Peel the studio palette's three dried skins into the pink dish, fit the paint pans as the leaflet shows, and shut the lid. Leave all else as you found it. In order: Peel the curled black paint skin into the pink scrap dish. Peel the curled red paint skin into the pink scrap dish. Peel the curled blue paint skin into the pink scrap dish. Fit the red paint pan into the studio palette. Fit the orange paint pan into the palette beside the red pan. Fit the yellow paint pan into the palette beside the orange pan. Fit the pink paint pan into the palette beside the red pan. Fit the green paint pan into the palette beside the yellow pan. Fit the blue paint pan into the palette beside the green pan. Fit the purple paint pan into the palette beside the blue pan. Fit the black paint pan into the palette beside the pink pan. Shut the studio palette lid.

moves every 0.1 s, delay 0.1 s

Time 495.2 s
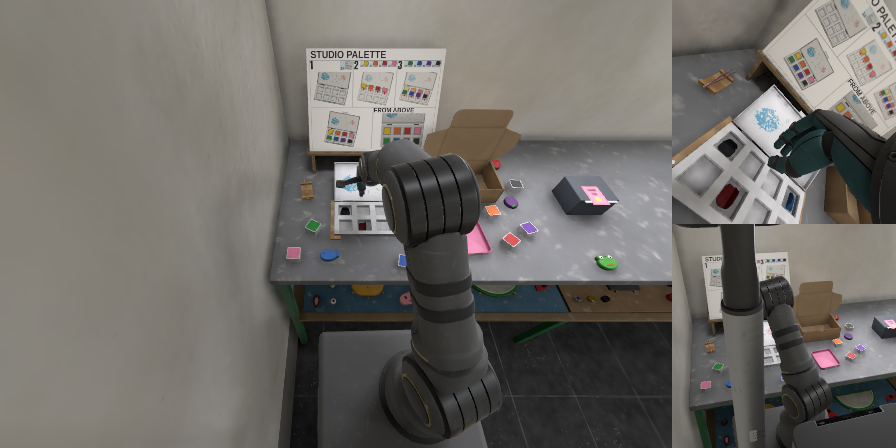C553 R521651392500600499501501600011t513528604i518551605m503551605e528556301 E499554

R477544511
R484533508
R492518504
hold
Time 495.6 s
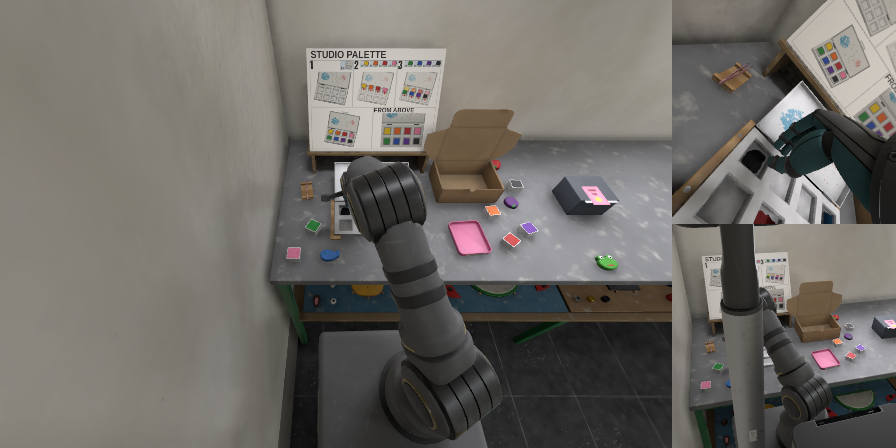C553 R513667396501600500502500600011t513527605i518551606m503552605e520567310 E499554

hold
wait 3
R502499501
hold
hold
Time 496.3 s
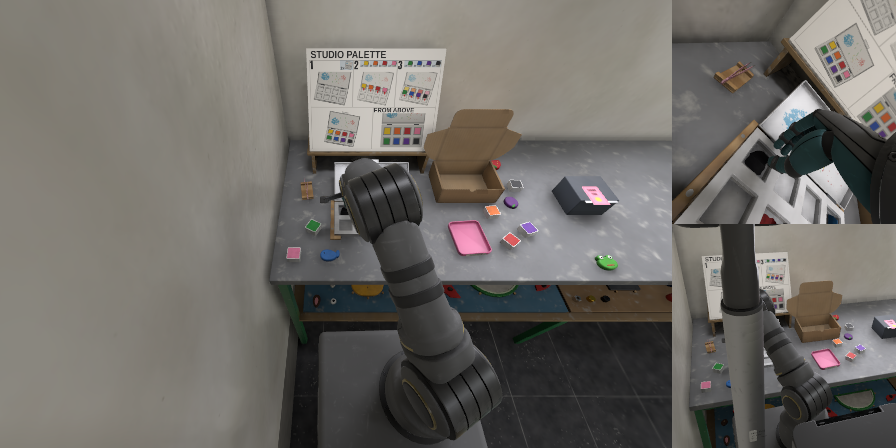C553 R513667396500600500502500600011t513527605i518551606m503552605e519569311 E499554

R501499500
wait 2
R498508501
R496516502
R496520501
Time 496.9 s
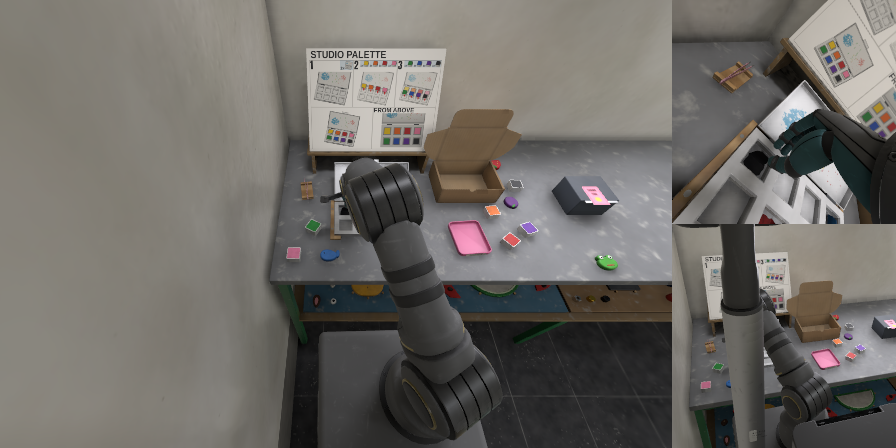C553 R512669397500600500502500600011t513527605i518551606m503552605e518571312 E499554

R499517500
R500510500
hold
hold
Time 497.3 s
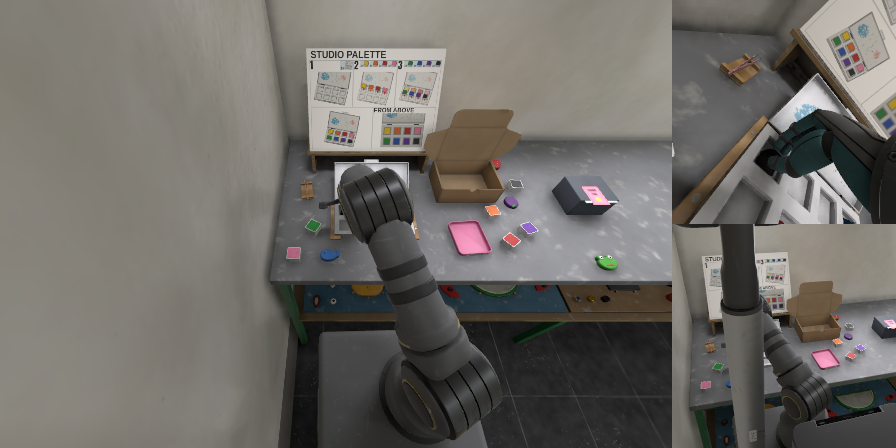C553 R512674397500600500502500600011t513527605i518551606m503552605e517573314 E499554

R501500500t500503500i500497500m500497500
Rt500505500i500494500m500495500
Rt500505500m500495500
Rt500505500i500494500m500495500
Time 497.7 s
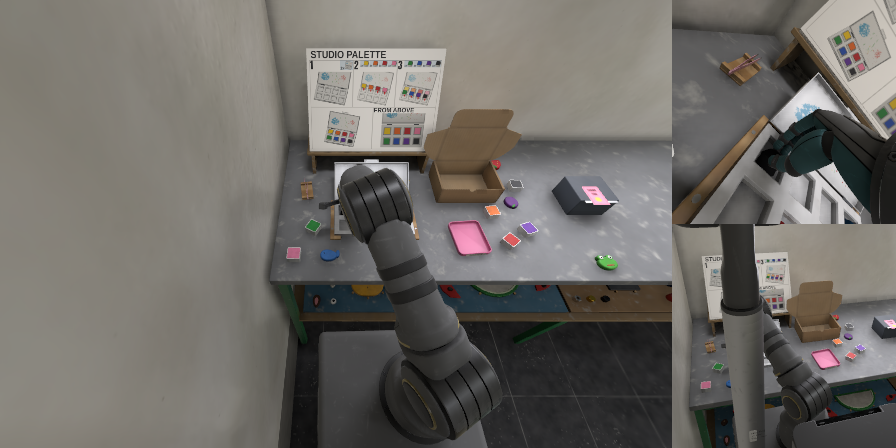C553 R512674397500600500502500600005t513530605i518548606m503549605e517574314 E499554

Rt500505500i500495500m500495500
Ri500498499m500497500
Rt500504498i500496498m500499499
Rt501508497i499494497m500498498
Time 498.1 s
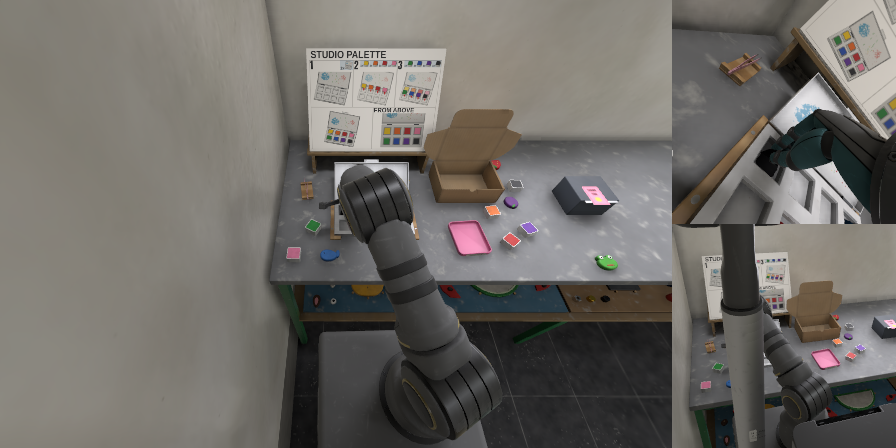C553 R512674397500600500502500600000t513533605i518545606m503545606e517573314 E499554

Rt501508496
Rt501511496i499495498m500496498
Rm500496499
Rt501510497
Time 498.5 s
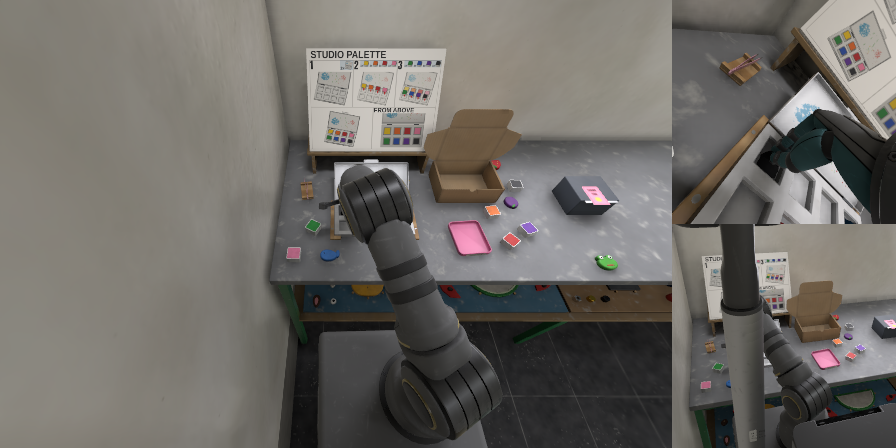C553 R512674397500600500502500600000t512533604i517542605m503545605e517574314 E499554

hold
hold
R500489500
R503479499
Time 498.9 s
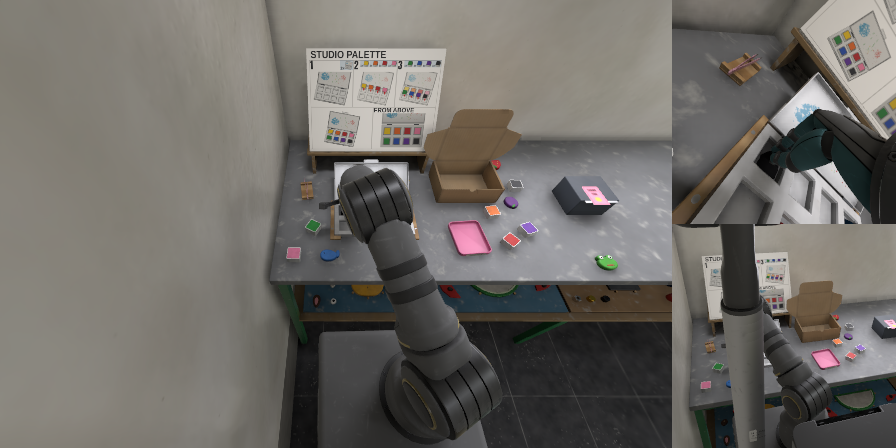C553 R512674397500600500502500600000t512533605i517542605m503544605e517574314 E499554

R517470496500504501500
R534468493500508501500
R548469490500511500500
R555472489500512500500
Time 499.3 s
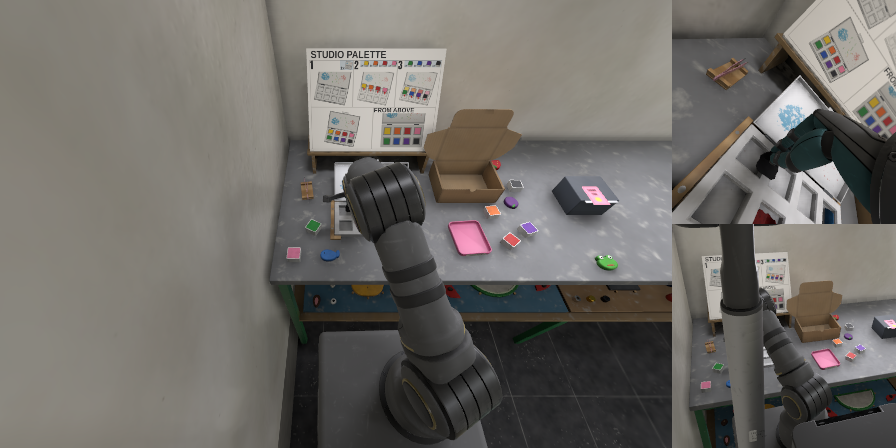C553 R517665396500600500506500600000t512532605i517542605m503544605e520567310 E499554

R559477488500513500500
R561482488499513500500
R561487488499513500500
R562491488499513500500t502511497i500497499
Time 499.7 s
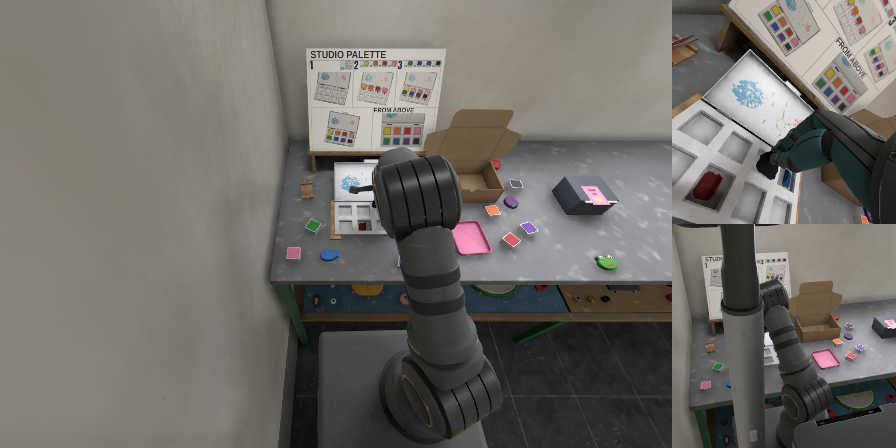C553 R541655390500600500524500597000t512532605i517542605m503544605e530558304 E499554

R562495487500513500500
R563499487500512500500
R562505487500512500500
R562509488500513499500
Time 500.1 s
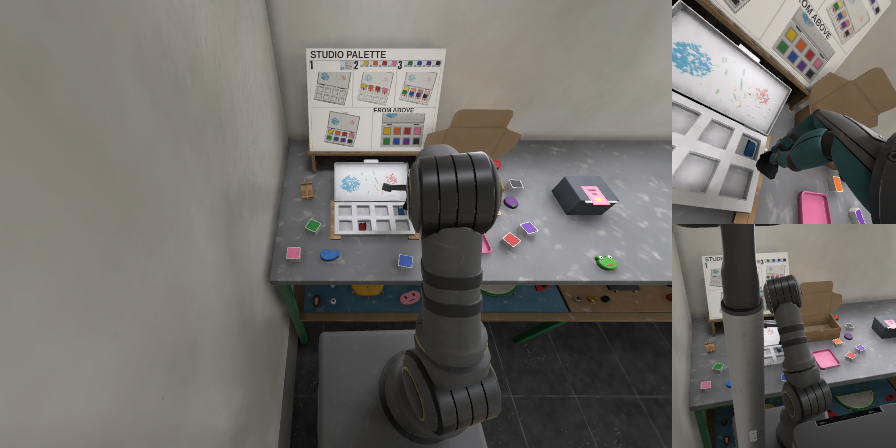C553 R562654386499600500538500592000t512533605i517542605m503544605e536556304 E499554

R561514489500513499500
R560518489500513500500
R558522489500512500500
R554525489500512500500
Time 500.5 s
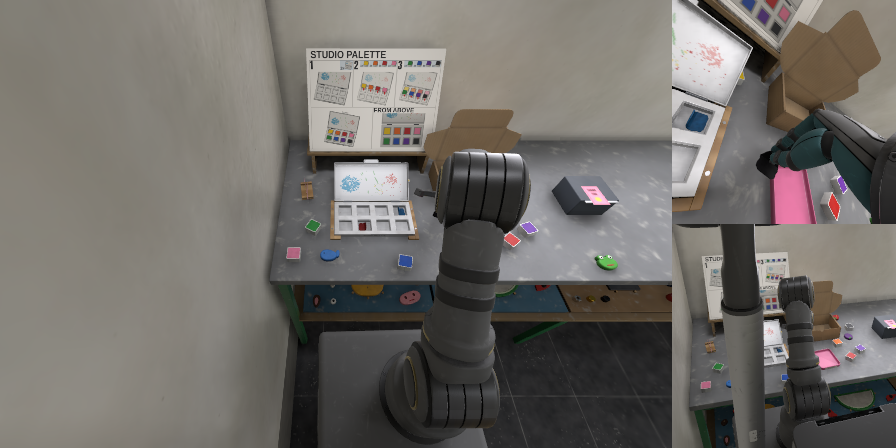C553 R585659381500600500553500585000t512533605i517542606m503544605e546559306 E499554

R543524491500510500500
R530520494500508500500
R516512497
hold
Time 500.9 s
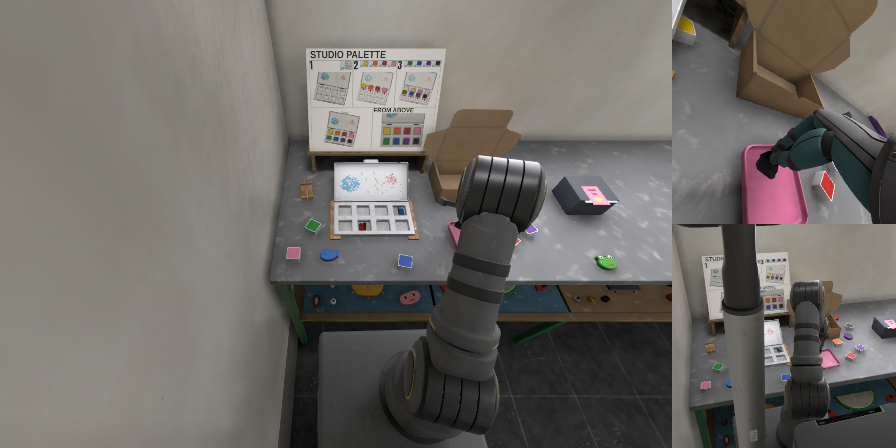C553 R601667377499600500564500577000t512533605i517543606m503544605e555565311 E499554

R501501500
hold
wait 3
R499500500t501511496
hold
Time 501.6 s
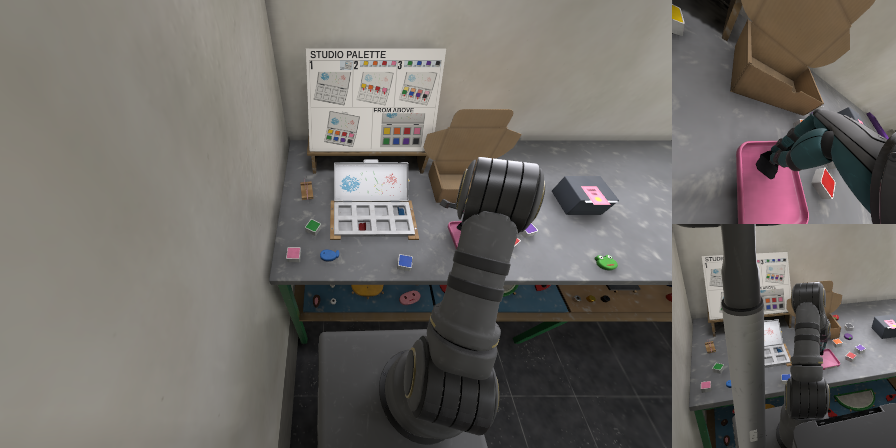C553 R603669377500600500565500576000t512533605i517543606m503544605e556566312 E499554

hold
hold
R501505502
R502510504
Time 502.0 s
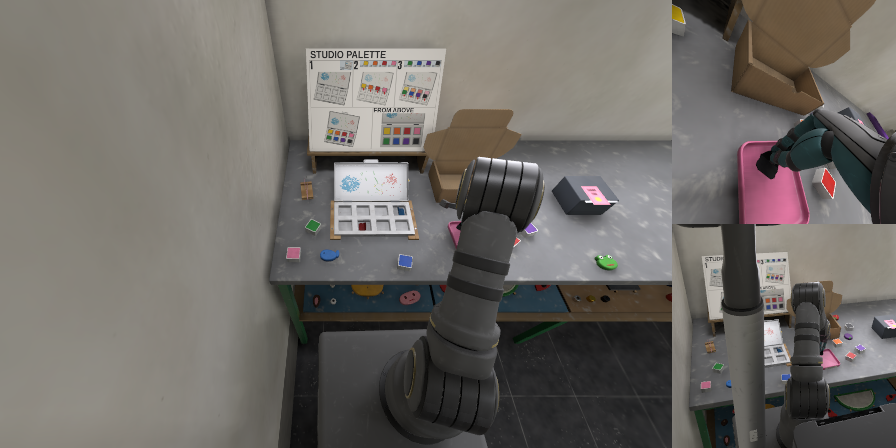C553 R603669377500600500565500576000t512533605i517543606m503544605e555566312 E499554

R502513504
R501512502t501508497i500497499m500498499
R500507500t500503499i500499500m500499500
R500503500t500499500i500501500m500501500
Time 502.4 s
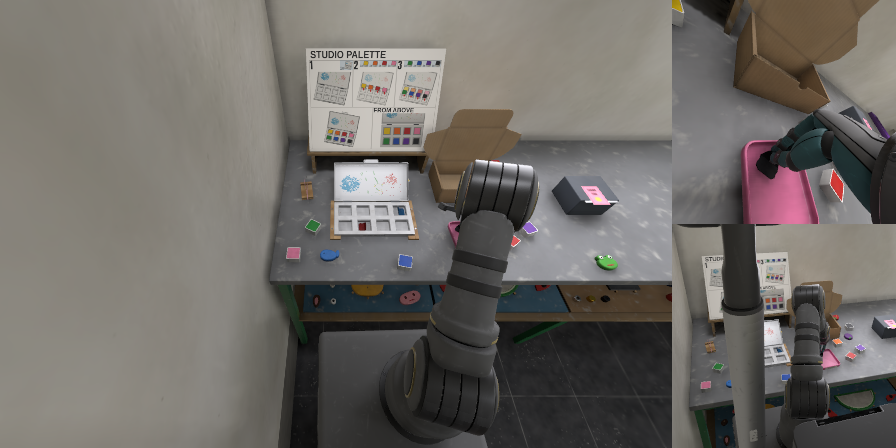C553 R603674378500600500565500576000t512533605i517543606m503544606e557569314 E499554

Rt500499500m500501500
Rt500498500i500502501m500502500
Rt500498500i500504501m500503500
Rt500495500i500506500m500506500
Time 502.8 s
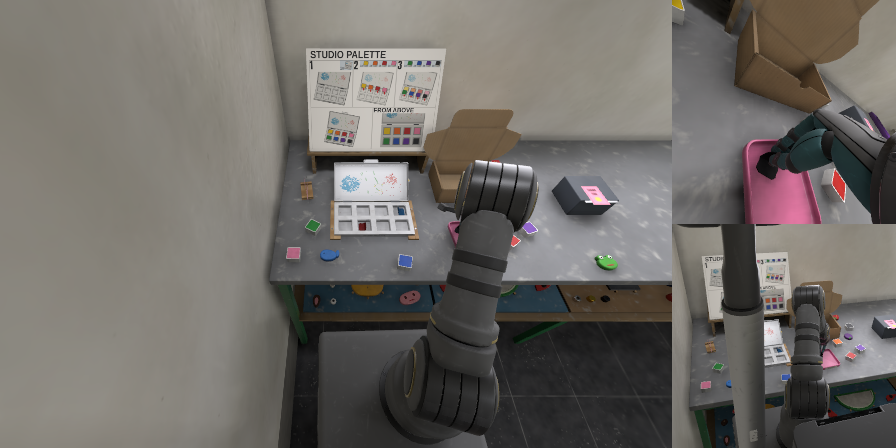C553 R603674378500600500565500576002t512531605i517544606m503546606e557569314 E499554

Ri500511500
Rt501497500i500508500
Ri500504500
hold
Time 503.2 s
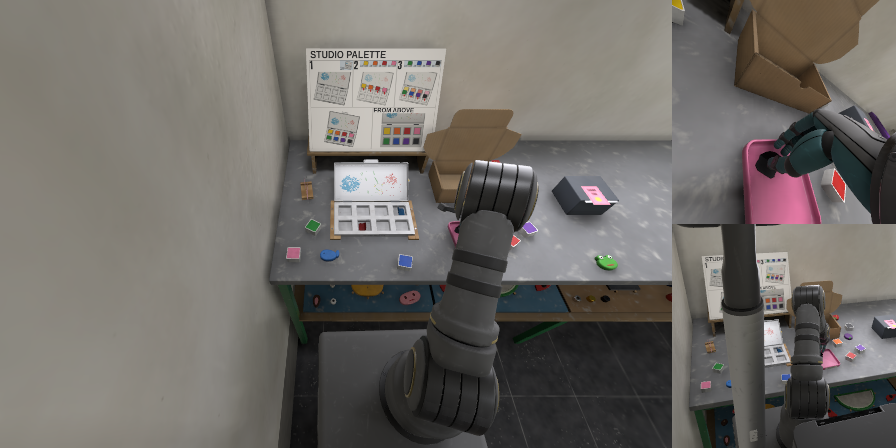C553 R603674378500600500565500576013t512526605i517553606m503551606e557569314 E499554

Rt500501499
Rm501500499
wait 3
R500490500
R497480500500502500500
R483473500500507500500
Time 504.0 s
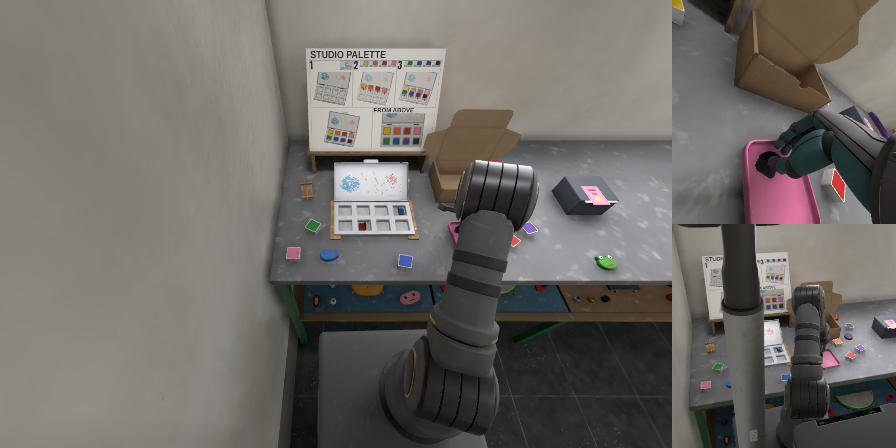C553 R603673378500600500565500576012t513527604i517552606m504552605e557569314 E499554

R467472501500512500500
R453474502500516499500
R448476502500518499500
R445480502500518499500
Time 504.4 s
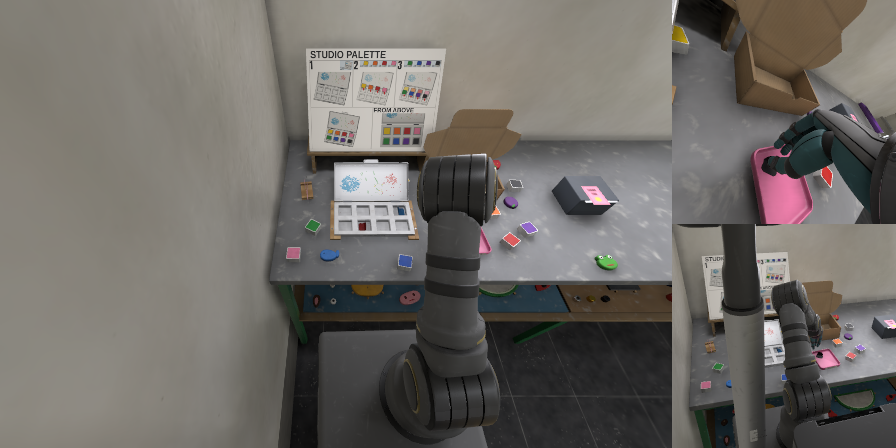C553 R593663378499600500574500567012t513527604i517552606m504552605e538565313 E499554

R443483502500518500500
R442489502500518500500
R442493503500519500500
R442499503499518499500
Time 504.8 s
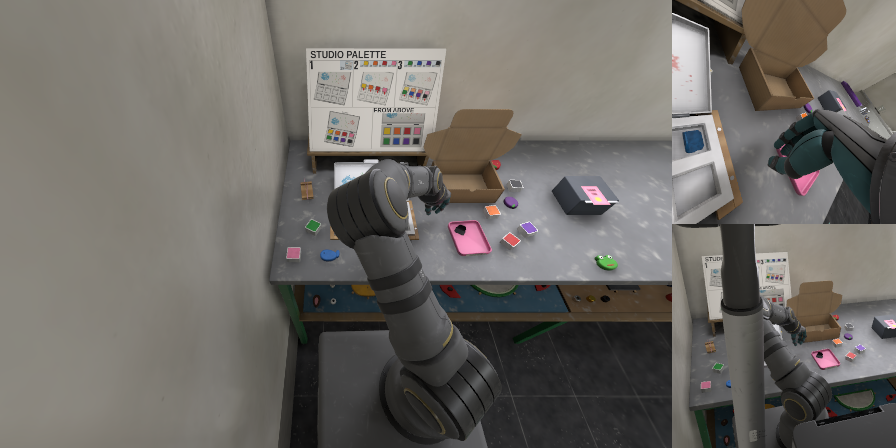C553 R572657379499600501588500548012t513527604i517552606m504552605e511571309 E499554

R442503502499518500500
R443508502500518500500
R444512502500518500500e477532494
R446517502500518500500e483533498
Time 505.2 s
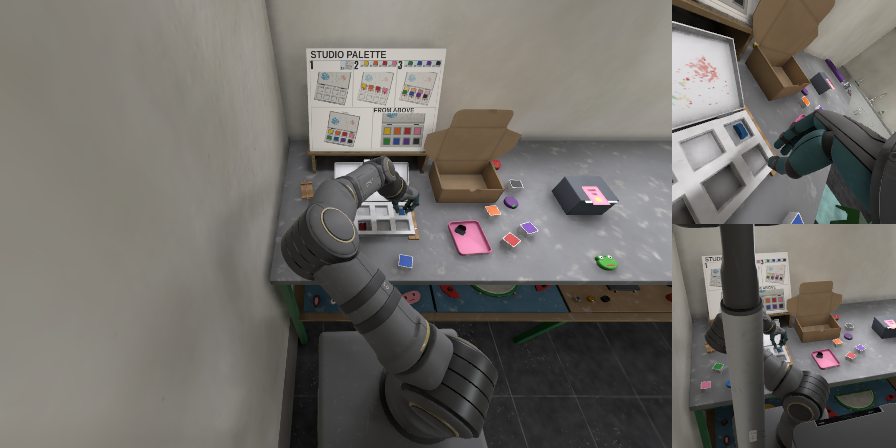C553 R550657380500600500597500525012t513527604i517552606m504552605e497582304 E499554

R450520501499517500500e490531503
R461520501500514501500
R474517501500510501500
R487511500500506501500
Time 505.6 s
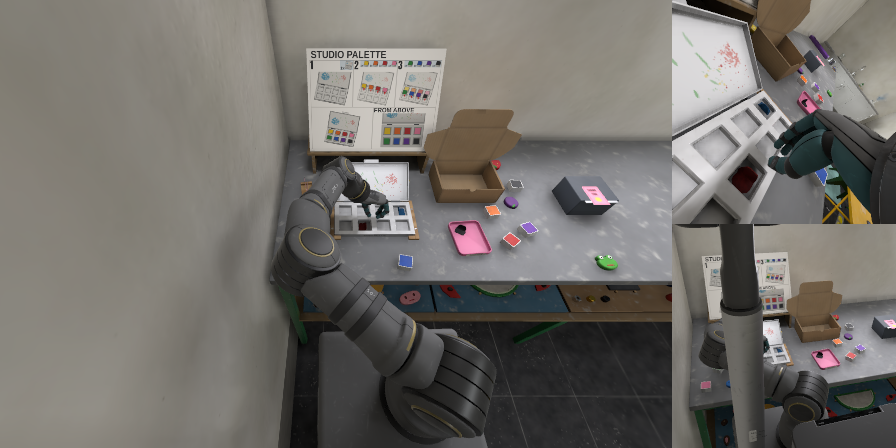C553 R531664381501600500600499504012t513527604i517552606m504552605e492593304 E499554

hold
hold
hold
hold
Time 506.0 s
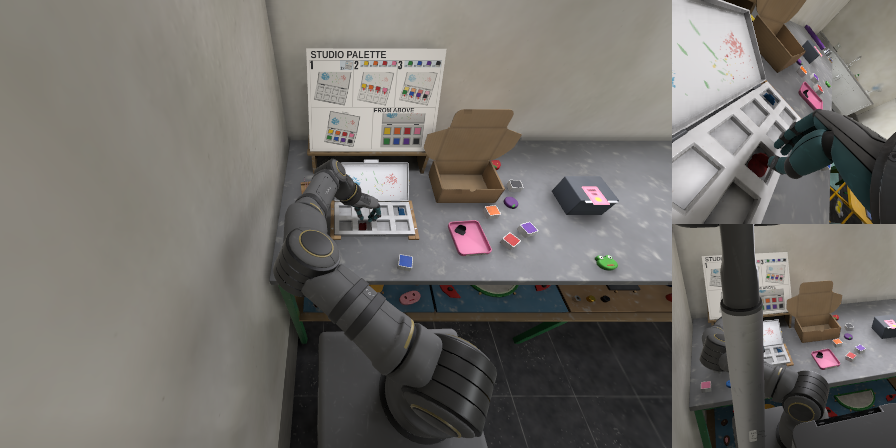C553 R527667381500600500600500498012t513527604i517552606m504552605e492596305 E499554

hold
R502499501
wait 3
R502508500
R503516500
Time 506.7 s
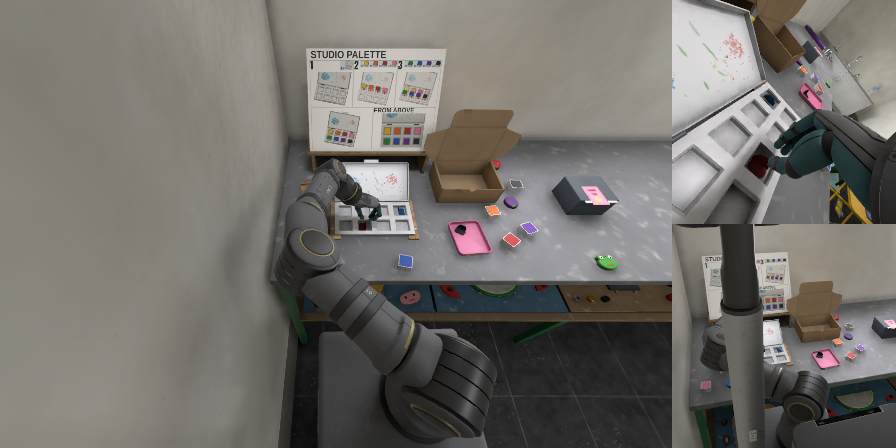C553 R527667381500600500600500498012t513527604i517552606m504552605e492596305 E499554

R503520500
R501518500500499500500
R500511500
hold
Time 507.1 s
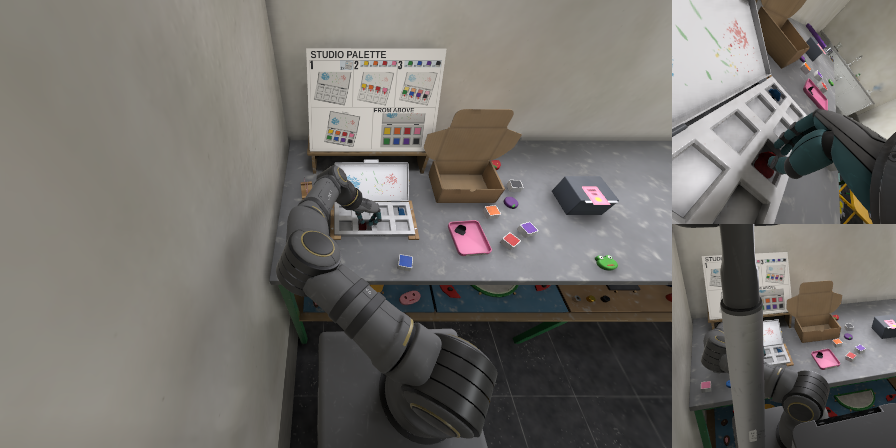C553 R528673381500600500600500499012t513527604i517552606m504552605e492599306 E499554

hold
Rt500502500i500495499m500498500
Rt500504500i500493499m500496500
hold
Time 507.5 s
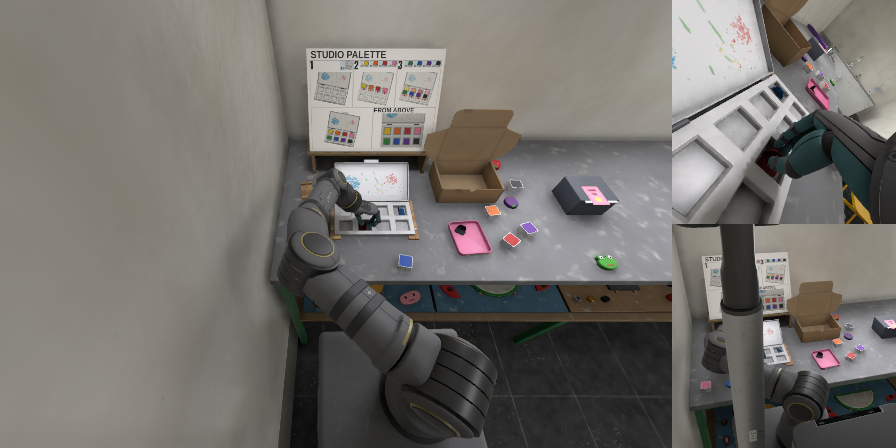C553 R528675381500600500600500499011t513528604i517551606m504551605e492600306 E499554

Rt500504500i500495500m500496500
Rt500504500i500496500m500496500
Ri501500500m500496500
Rt500504500m500496500
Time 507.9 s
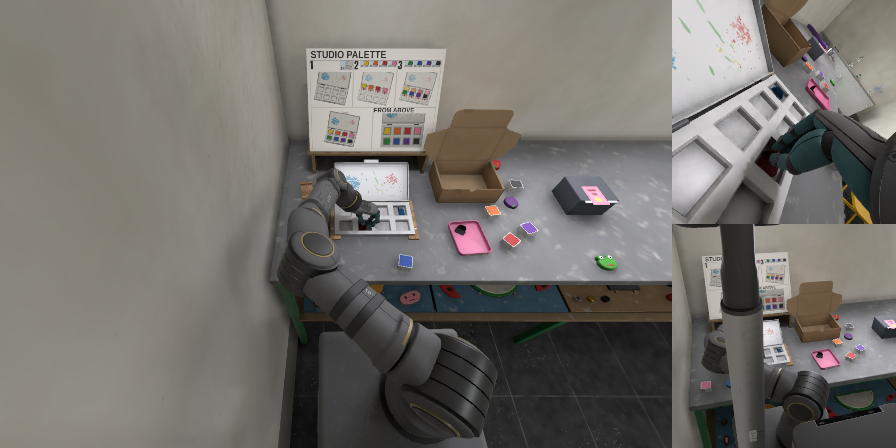C553 R528675381500600500600500499001t513532604i517545606m504547605e492600306 E499554

Rt500501499i500497499m499500500
Rt500505498i499493498m500499499
Rt501507497i499492497
Ri499494498m500498499
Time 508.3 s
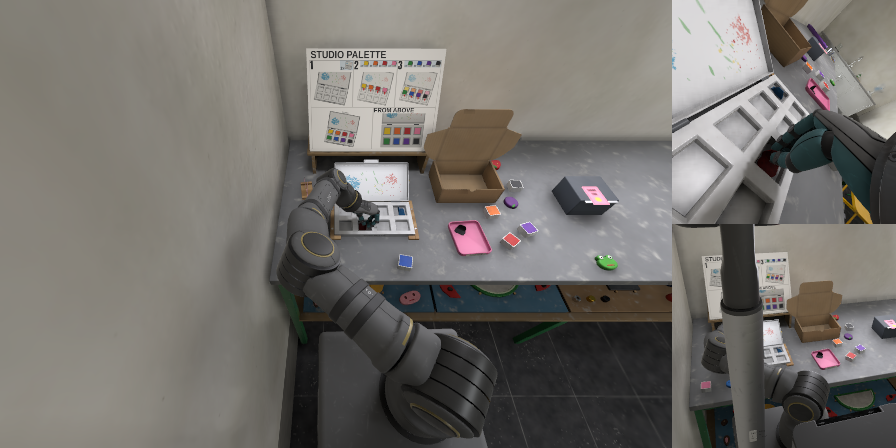C553 R528675381500600500600500499000t513533604i518544605m503545605e492600306 E499554

Rm500498499
R501498500
R501489500
R504479500
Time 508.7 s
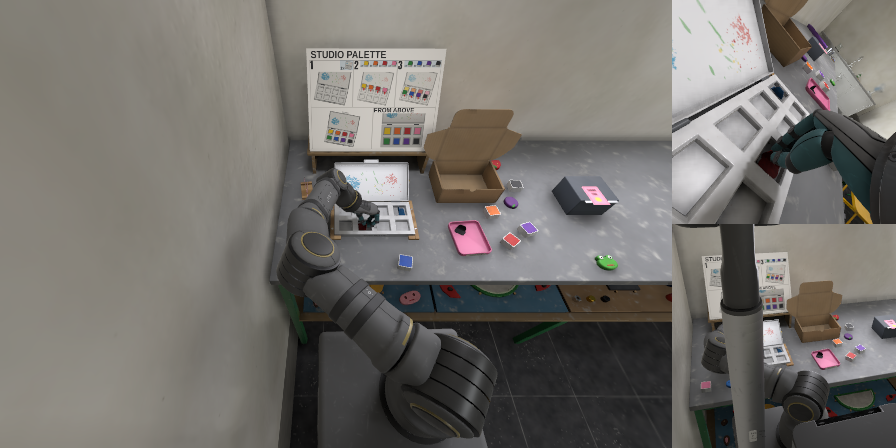C553 R528675381500600500600500499000t513534604i517544605m503545605e492600306 E499554

R517471496
R533468492
R546469488
R553472486e506477497
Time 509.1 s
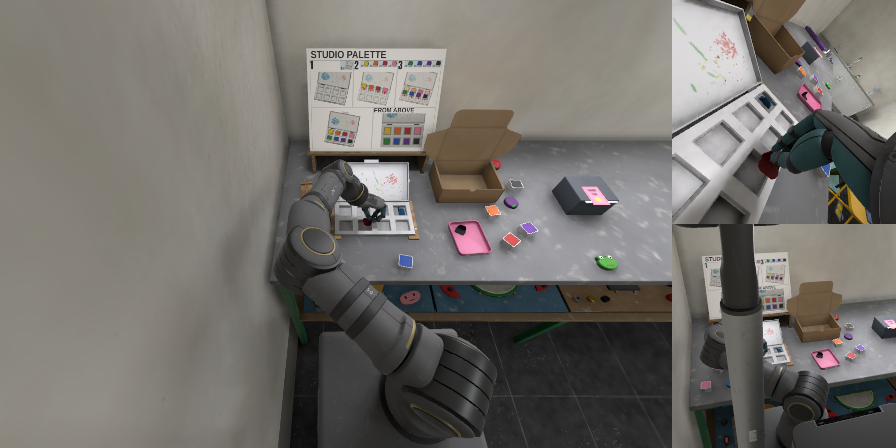C553 R533665380500600500600500499000t513534604i517544605m503545605e493593304 E499554

R557477485e509480500
R559481485e512482504
R561487485e515484508
R561493485
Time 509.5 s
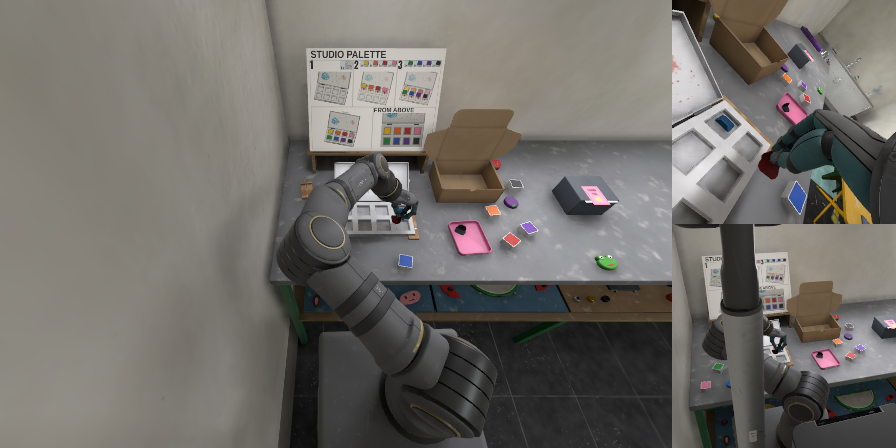C553 R554656374500600500600500499000t513534604i517544605m503545605e496584304 E499554

R562500486
R562506486
R561513487
R559518487
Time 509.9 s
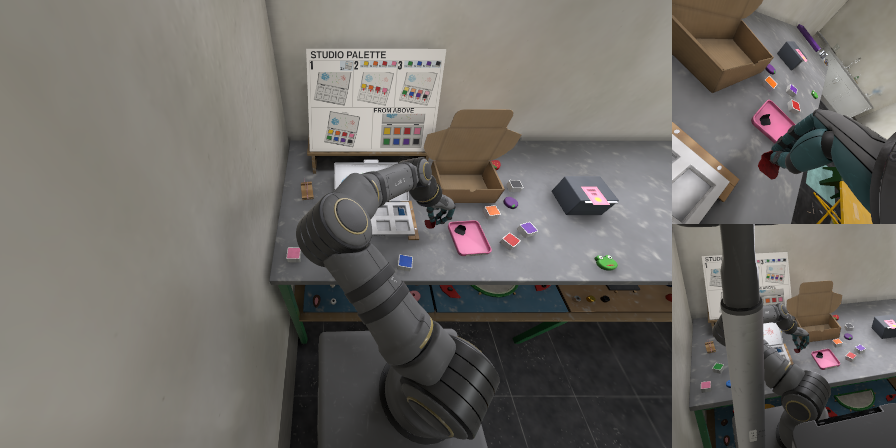C553 R580656368500600500600500499000t513534604i517544605m503545605e507580312 E499554

R557523489
R553525490
R542524492
R529520494
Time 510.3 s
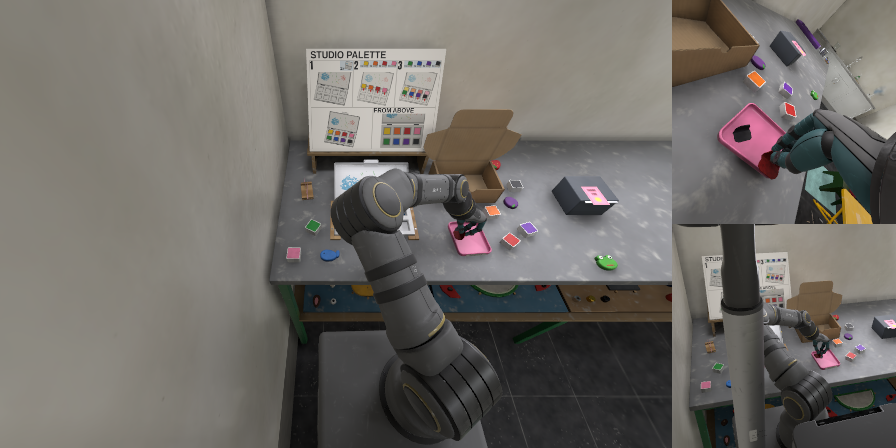C553 R598664364500600500600500499000t513534604i517544605m503545605e517581318 E499554

R515513497
hold
hold
hold
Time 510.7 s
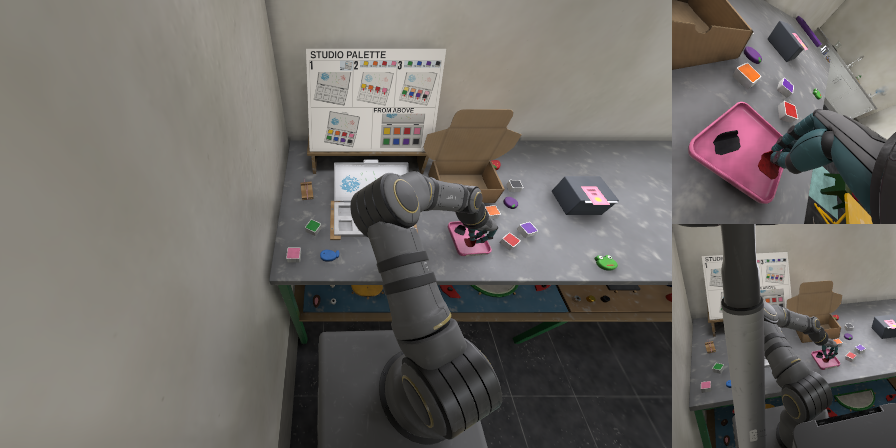C553 R606669362500600500600500499000t513534604i517544605m503545605e523584322 E499554

hold
hold
hold
R500500499m500497498
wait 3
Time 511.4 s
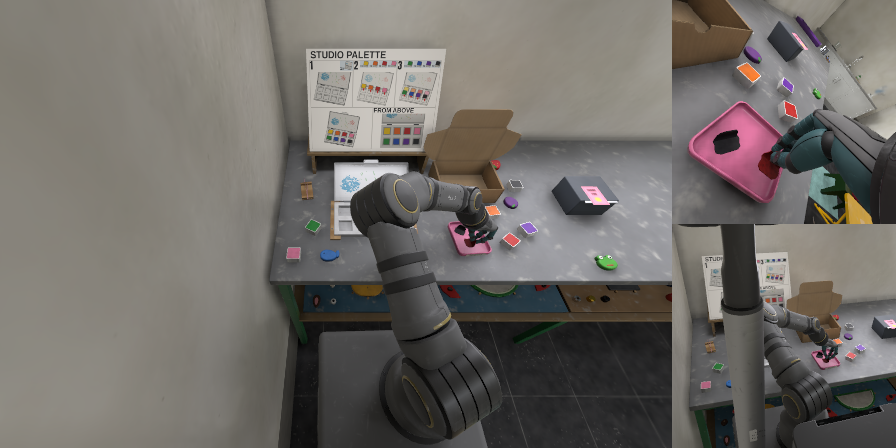C553 R606669362500600500600500499000t513534604i517544605m503545604e523583322 E499554

R501505500
R502510499
R502513499
R501512499t500505499i500496499m500499500
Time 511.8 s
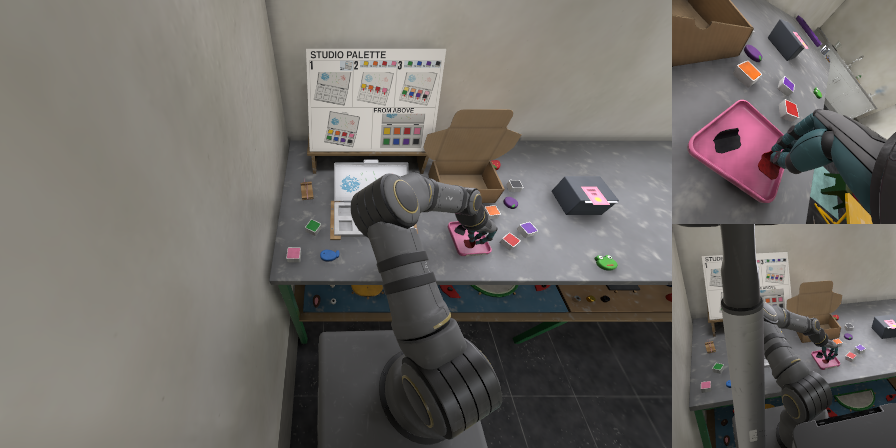C553 R606671362500600500600500499000t513534604i517544605m503545604e523584322 E499554

Rt500502500i500499500
R500503500t500499500i500501500m500501500
Ri500501500
Rt500498499i500502499m500502499
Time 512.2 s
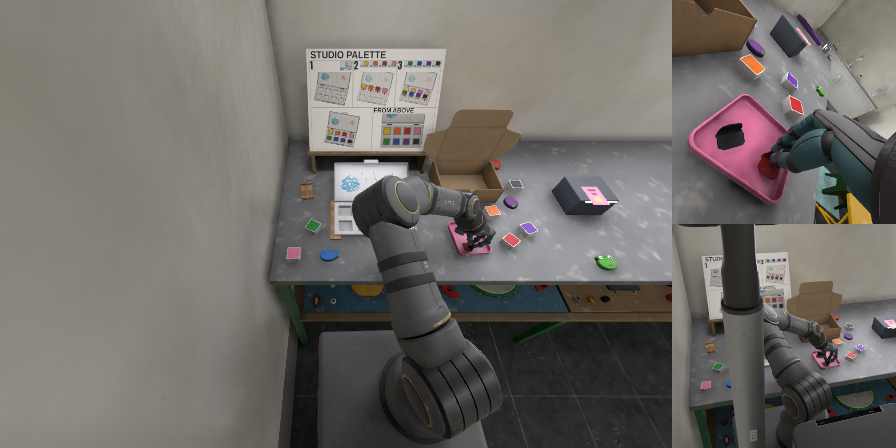C553 R606674361500600500600500499000t512533604i518544606m503545605e524586323 E499554

Rt500498500i500503500m500503500
Rt500495500i500504500m500505500
Rt500497500i500506500
Rt500497500
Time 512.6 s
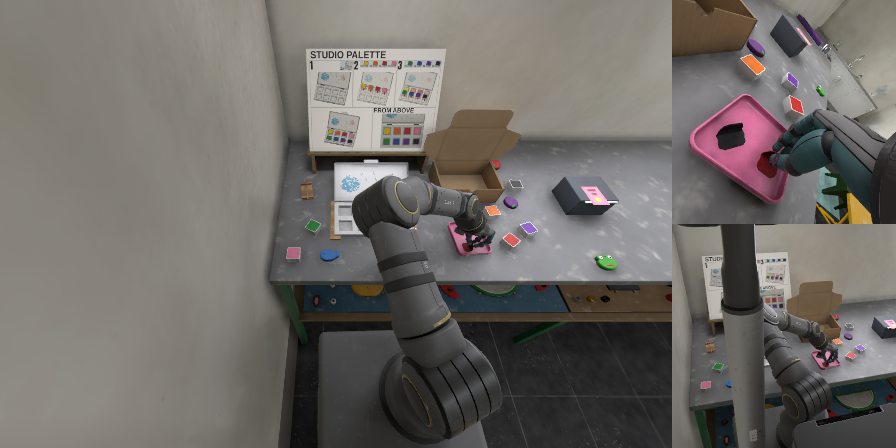C553 R606674362500600500600500499005t512530604i517547605m503548604e524586323 E499554

Rm500502501
hold
hold
R500488500
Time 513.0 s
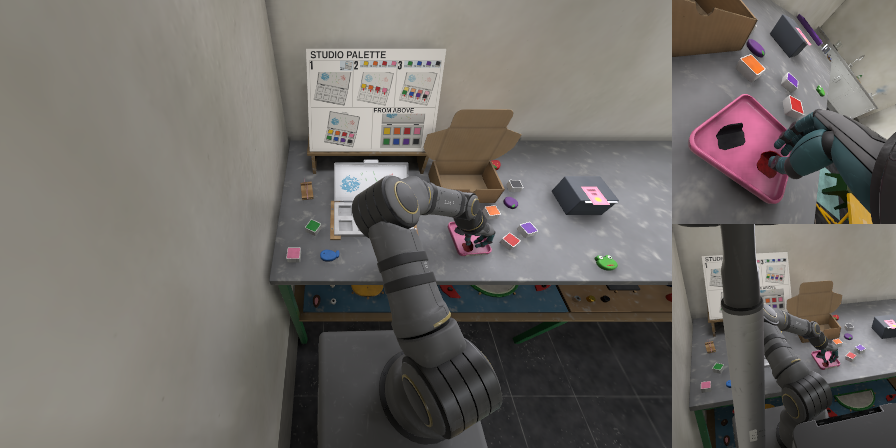C553 R606674362500600500600500499011t512528604i518552605m503552605e524586323 E499554

R497477502
R484470511
R469472521
R457478530
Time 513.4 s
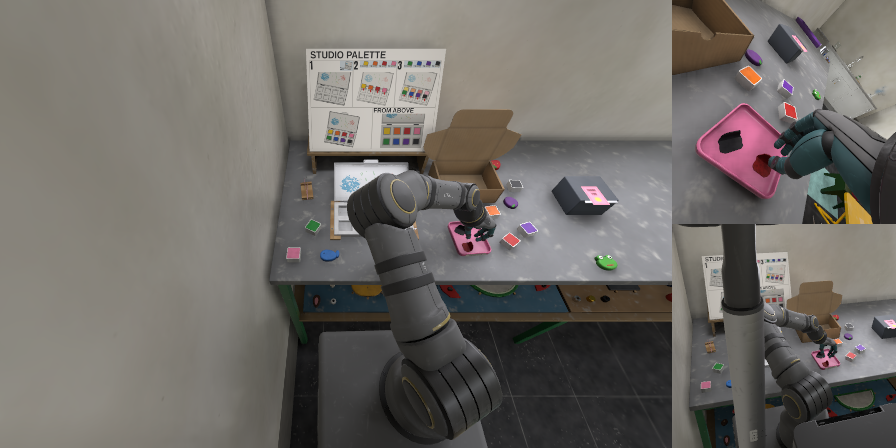C553 R602666364500600500600500499011t512527604i518552605m503552605e521583321 E499554

R452485533
R449492535
R448496535
R448500535e486520499
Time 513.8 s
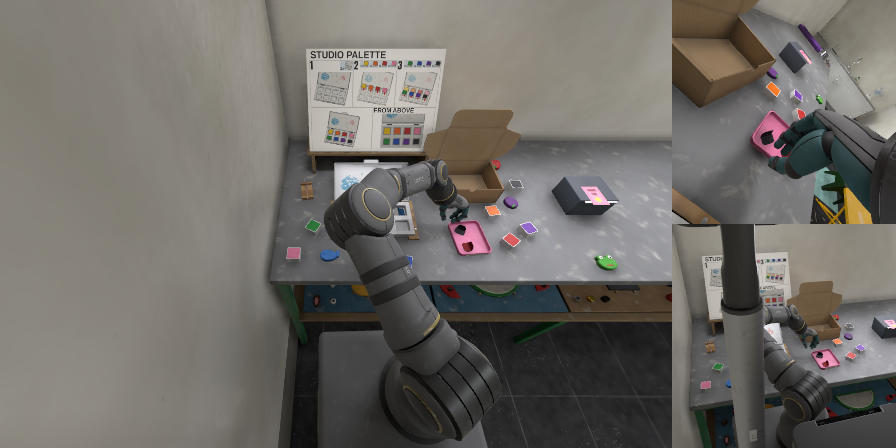C553 R584661377500600500600500499011t512527604i518552605m503552605e512585318 E499554

R449502535e490523502
R450506534
R452510532
R463515525
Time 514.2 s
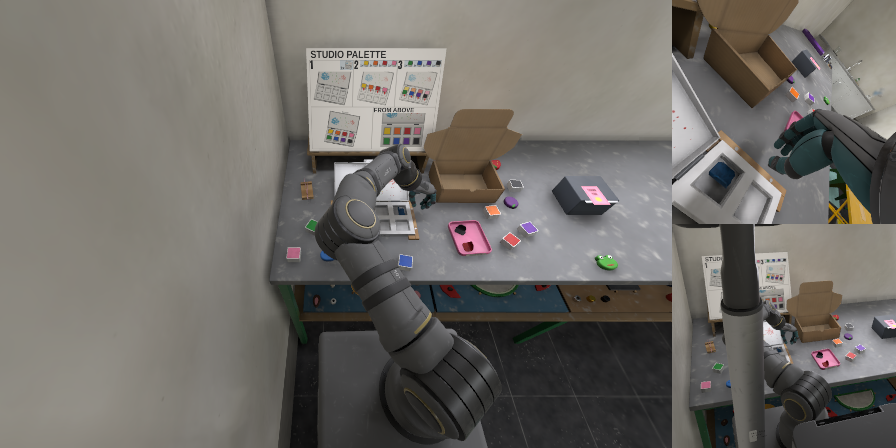C553 R563662391501600500600499499011t512527604i518552605m503552605e508595319 E499554

R476517517
R489512508
hold
hold
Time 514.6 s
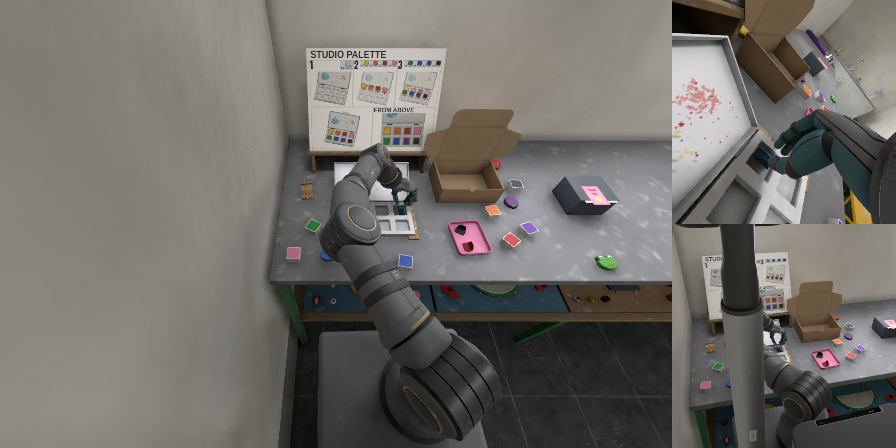C553 R556667396501600500600499499011t512527604i518552605m503552605e510600320 E499554

R501500500
hold
R501501500
R501508500
R502515500
R502519500
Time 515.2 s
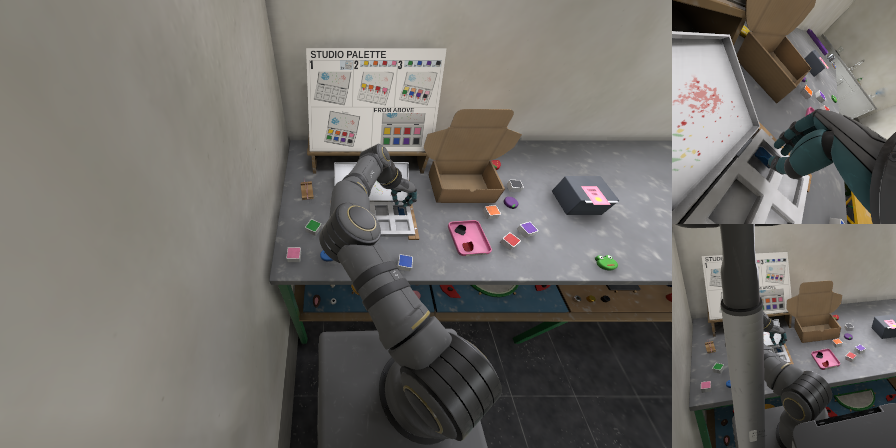C553 R556668396500600500600500499011t512527604i518552605m503552605e510600321 E499554

R502517500
R501511500
hold
hold
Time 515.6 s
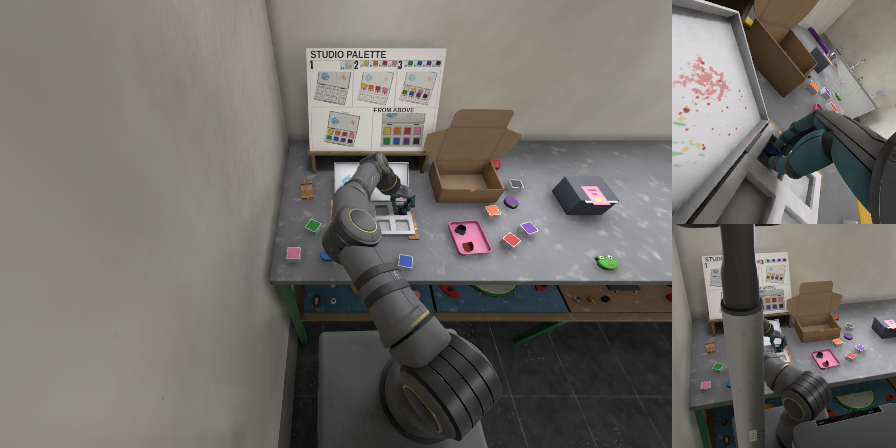C553 R557674396500600500600500499011t512527604i518552605m503552605e511604321 E499554

Rt500502500i500498500m500497500
Rt500504500i500496500m500495500
Ri500496500m500495500
Rt500503500i500495500m500495500
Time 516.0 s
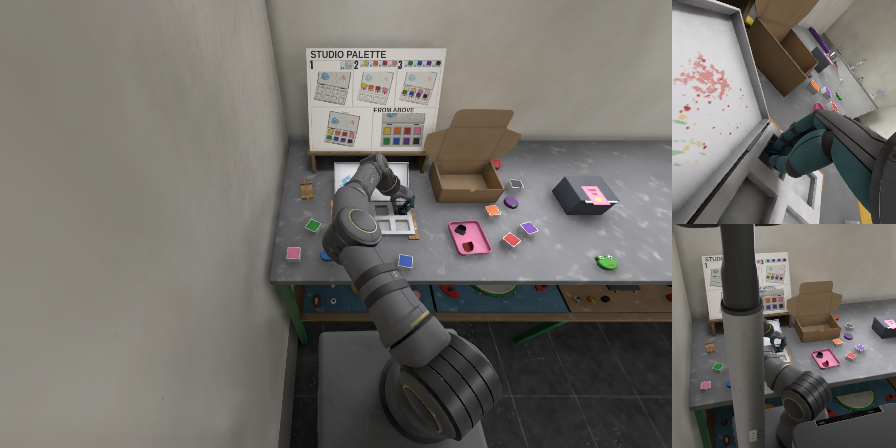C553 R557675396500600500600500499006t512530604i518549605m503548605e511604321 E499554

Rt500503500i500495500m500495500
Rt500498500i500495500m500495500
Rt500501500i500498500m500499500
Rt501505499i500498499m501499499
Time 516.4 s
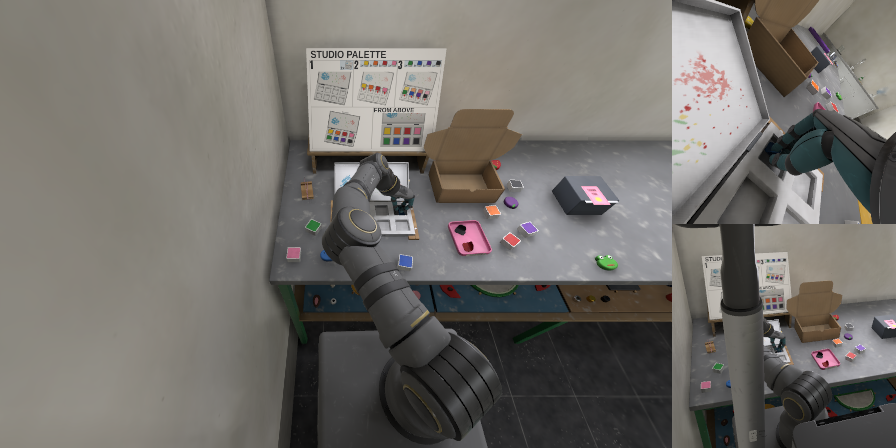C553 R557675396500600500600500499001t512530604i518544606m503543606e511604321 E499554

Rt501508497i500497498m501499498
hold
Rt501507498i500495498m500497499
hold
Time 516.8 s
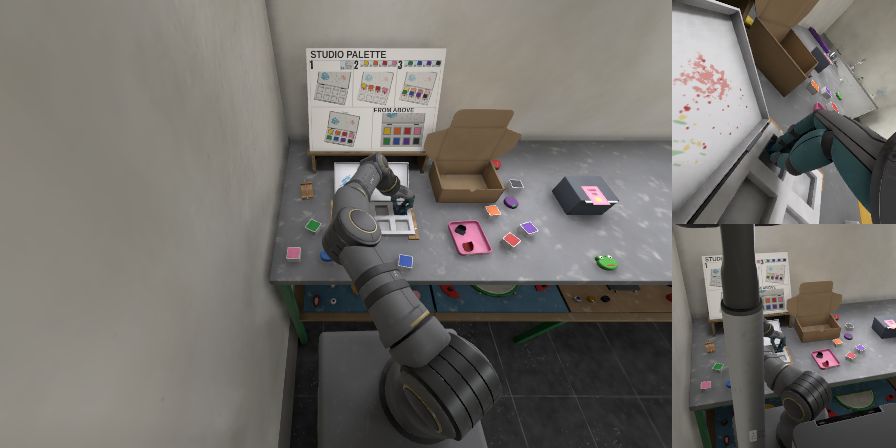C553 R557675396500600500600500499000t513533603i518544605m504544605e511604321 E499554

R500498500
R500489500
R503478499
R515470493500497500500
